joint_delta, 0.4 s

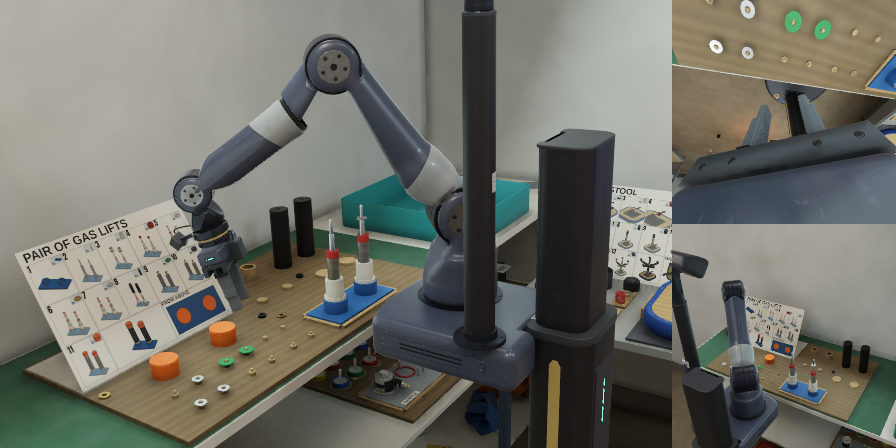R joints -41 43 81 3 72 10, 374 292 1004, -24 -14 -96, 50 -87 1, 41. Torso joints 586. Base. Camera -616 1249 1589, 58 -75 -31, -80 -60 -6

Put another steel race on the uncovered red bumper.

R418606438491357556500 B500500500
